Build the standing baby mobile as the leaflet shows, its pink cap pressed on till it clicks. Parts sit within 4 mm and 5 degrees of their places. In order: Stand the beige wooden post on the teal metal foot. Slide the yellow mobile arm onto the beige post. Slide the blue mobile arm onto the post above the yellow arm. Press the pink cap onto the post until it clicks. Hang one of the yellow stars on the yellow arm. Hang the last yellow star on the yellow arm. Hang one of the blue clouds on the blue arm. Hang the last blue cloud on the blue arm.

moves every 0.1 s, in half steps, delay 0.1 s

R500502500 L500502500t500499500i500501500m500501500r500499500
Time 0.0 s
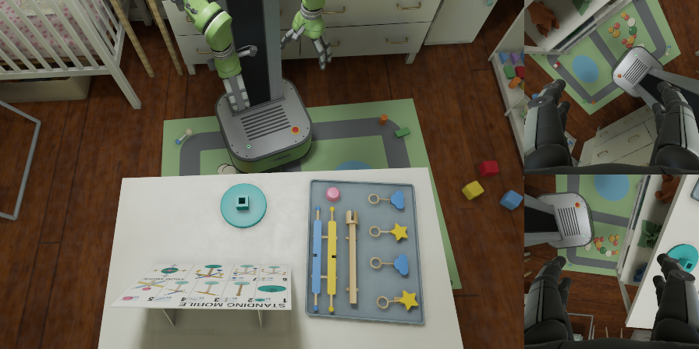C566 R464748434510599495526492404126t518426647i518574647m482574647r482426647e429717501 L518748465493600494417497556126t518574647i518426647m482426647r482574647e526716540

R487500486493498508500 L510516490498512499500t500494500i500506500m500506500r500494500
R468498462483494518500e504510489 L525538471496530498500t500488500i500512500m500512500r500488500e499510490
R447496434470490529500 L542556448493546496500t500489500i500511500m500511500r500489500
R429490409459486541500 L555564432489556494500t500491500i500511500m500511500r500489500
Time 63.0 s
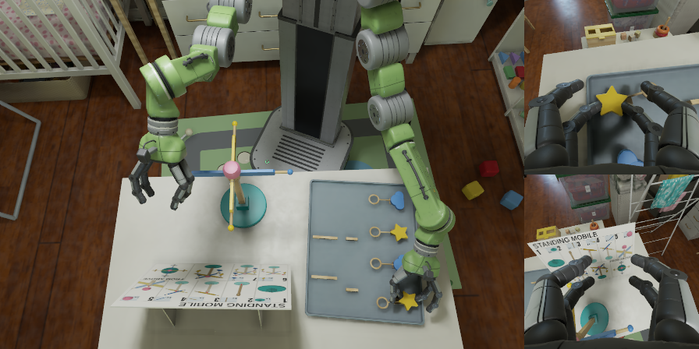C566 R433698326485571431402500522055t518465647i518536647m482535646r482465647e456699431 L585791282482564426403500523082t519549647i518451647m482479646r482522647e572734401

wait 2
R506500506491484509500t500501500i500499500r500501500 L499472502
R514498508480468519500t500508498i500489498m500490498r500511498 L496442503499500502500
R517498511474458527500t500503500i500498500m500498500r500503500 L488418509496508507500
R521496512467450530500t500505499i500493499m500493499r500507499 L473410520492516514500
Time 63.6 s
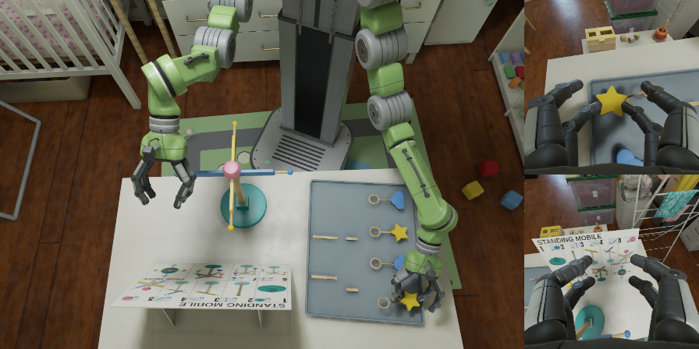C566 R435697326489565425401495511050t518467646i518533646m482533646r482467647e456703434 L584785282482564425403500523082t519549647i518451647m482479646r482522647e572734402

R524498511466446534500t500500501i500501501m500501501r500498501 L458404527492522518500
R525500509466446534500 L443404533491524520500
R528500506466444534500 L433408534490524518500
R530502507466444534500t500499500r500499500 L428414536491526516500
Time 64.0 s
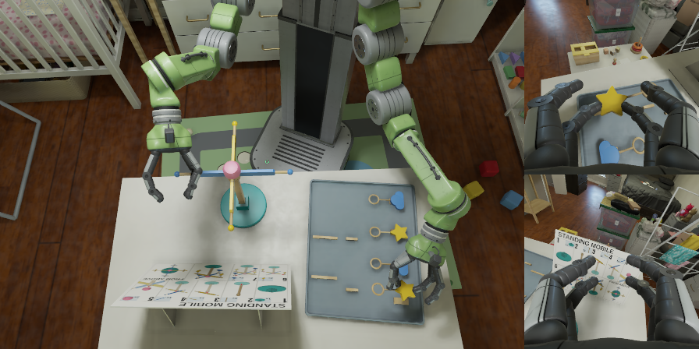C566 R441695327507545411407469478044t518470647i518530646m482530646r482470647e455714443 L576765287465557426407490536082t519549647i518451647m482479646r482522647e572735407

R532502508466444534500 L426416539492526514500
R534504509466444534500e488508500 L422416542492524514500e491506509
R535504508466444534500 L419422544493524512500
R535506508466444534500 L416424545494524511500
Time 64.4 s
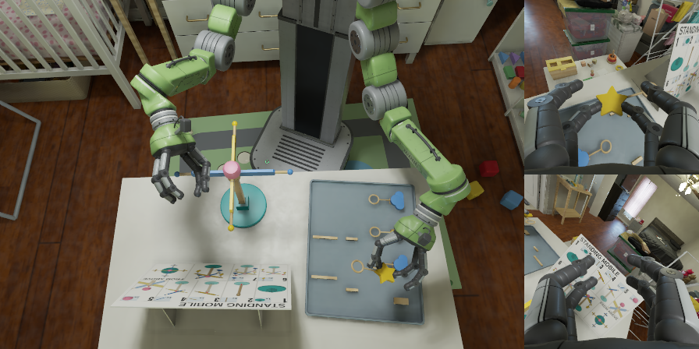C566 R449695328535527411434440455046t518469647i518530647m482530647r482469647e452720445 L560746295447548430416484552082t519549647i518451647m482479646r482522647e569736410

R533506507466444534500 L416424545495524509500
R531510506466444534500 L413428546493526508500
R529510505466444534500 L410432547493526508500
R529510505466444534500 L409434548493526508500
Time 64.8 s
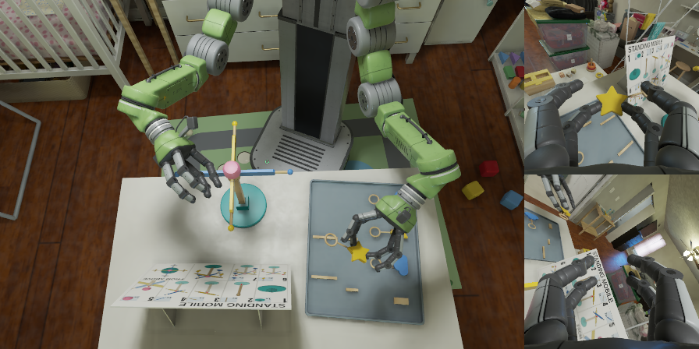C566 R457696330564519425471416454046t518469647i518530647m482530647r482469647e447718440 L542730305433542438427482566082t519549647i518451647m482479646r482522647e566736412

R528510504466444534500 L407436549492526507500
R526508503467444535500 L407440549492528507500
R525508500467444535500 L406446551491532504500
R528510499468446533500 L403452552489536503500
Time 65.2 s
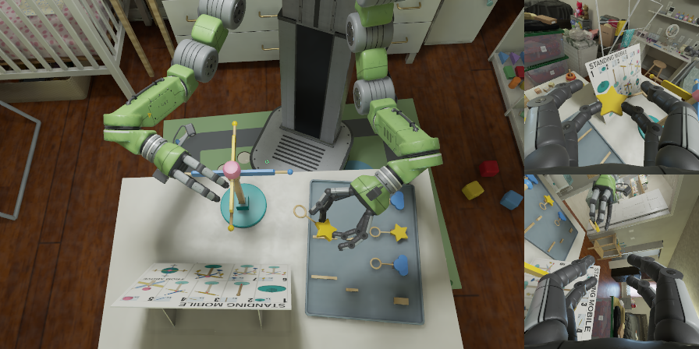C566 R464699331585522452510404473046t518469647i518530647m482530647r482469647e442709428 L522716315422536449441483579082t519549647i518451647m482479646r482522647e562734413

R530512499470454529500 L403460552486538501500
R531512497475462525500 L408468547486538501500
R539514496487478516500 L425476541488532500500
R540514494 L447484530491522500500
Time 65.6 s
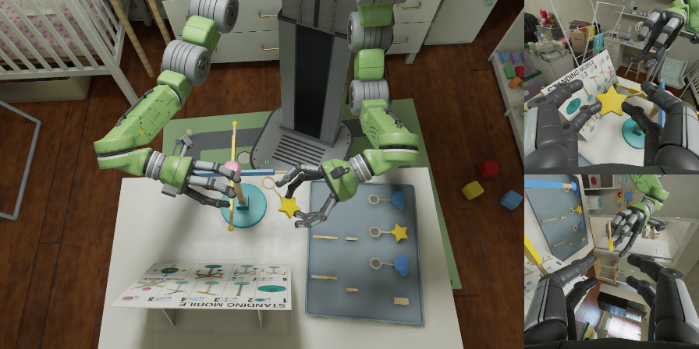C566 R470701330591533477535406503046t518469647i518530647m482530647r482469647e441695416 L502708326411532468464491593082t519549647i518451647m482479646r482522647e558732410

R528510499 L472492519496512500500
L491496509497506501500
R500500504500500500500
hold
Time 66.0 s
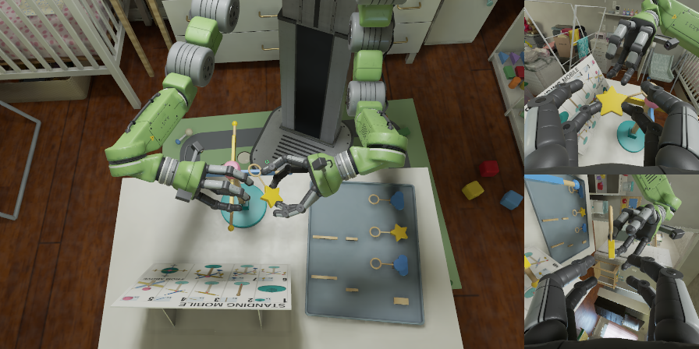C566 R476703329591536479537407505046t518469647i518530647m482530647r482469647e444695414 L495705330408531476474495596082t519549647i518451647m482479646r482522647e556731408

hold
hold
R501500503
L500502504
L502502505
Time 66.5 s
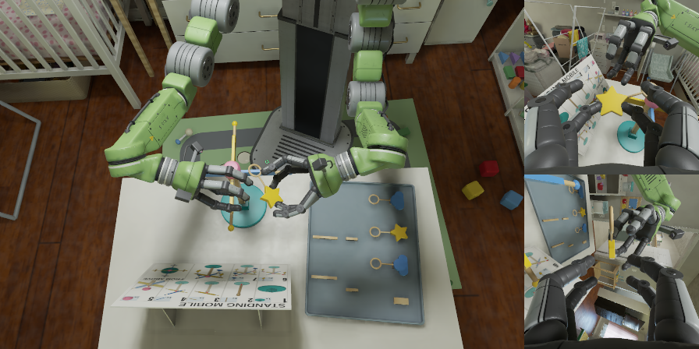C566 R476703329591536480537407505046t518469647i518530647m482530647r482469647e444695414 L495705330408531477474495596082t519549647i518451647m482479646r482522647e556731408

hold
hold
hold
R518508501499500502500t500505500i500495500m500495500r500505500
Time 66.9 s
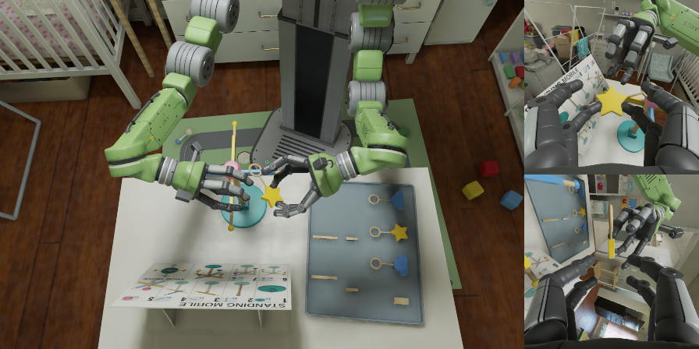C566 R476703329591536480537407505046t518469647i518530647m482530647r482469647e444695414 L495705330408531477474495596082t519549647i518451647m482479646r482522647e556731409

R539514496500502504500
R549518495t500505500i500495500m500495500r500505500
R549520495t500505500i500495500m500495500r500505500
R541518495t500505500i500495500m500495500r500505500
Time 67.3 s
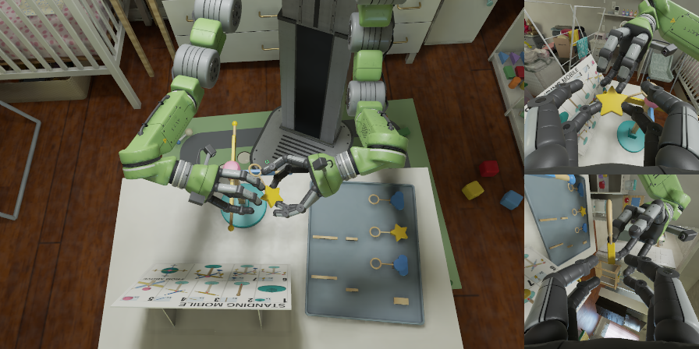C566 R484706327590537479539408505035t518474647i518525647m482525647r482474647e447697414 L495705330408531477474495596082t519549647i518451647m482479646r482522647e556731409

R532514495t500505500i500495500m500495500r500505500
R516508500t500505500i500495500m500495500r500505500
R505504503t500505500i500495500m500495500r500505500
Rt500505500i500495500m500495500r500505500
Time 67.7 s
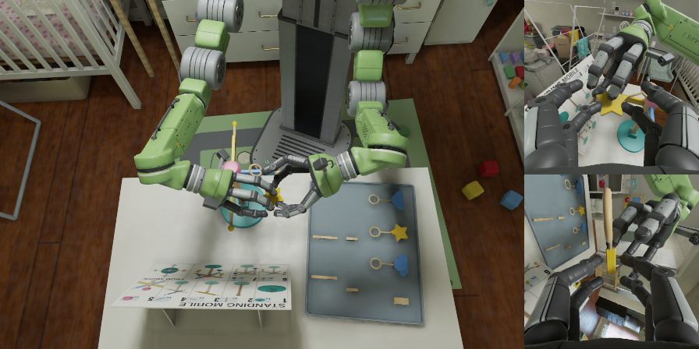C566 R489708326590538479539408505022t518481647i518519647m482519647r482480647e451699414 L495705330408531477474495596082t519549647i518451647m482479646r482522647e556731409

R498500504t500505500i500495500m500495500r500505500
Rt500505500i500495500m500495500r500505500
Rt500505500i500495500m500495500r500506500
Rt500501500i500499500m500499500r500502500
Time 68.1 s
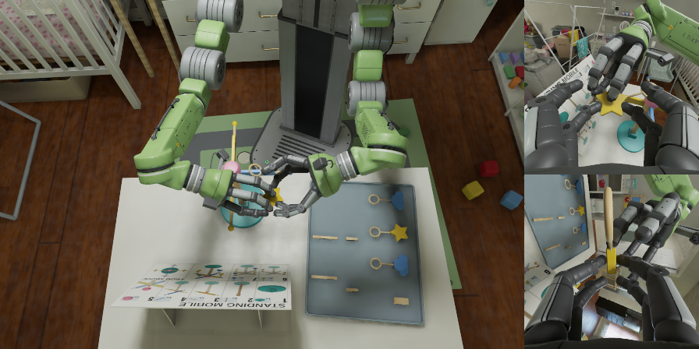C566 R489708326590537479539408505011t518487647i518514647m482513647r482486647e451699414 L495705330408531477474495596082t519549647i518451647m482479646r482522647e556731409

Rt500509496i500486494m500487494r500514494
Rt500518490i500473485m500475486r500525486
Rt500521488i500469482m500473484r500527484
Rt500520489i500471483m500478487r500522487
